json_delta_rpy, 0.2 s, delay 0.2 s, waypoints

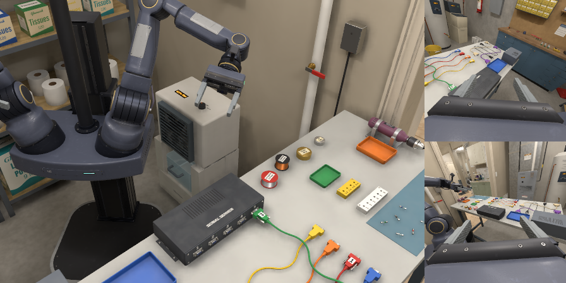R 353 -81 1182, 19 96 -19, 98 -20 -3, 110. L 220 485 1153, 89 -28 -37, -23 -96 16, 83. Camera 1190 538 1817, -77 -5 -63, -6 100 0

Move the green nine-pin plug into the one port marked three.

{"right": {"position": {"x": 0.0, "y": -0.4, "z": 0.2}}, "left": {"position": {"x": 50.2, "y": 43.4, "z": -47.7}, "rotation": {"roll": 0.1, "pitch": 12.1, "yaw": 13.0}, "grip": 0.62}}
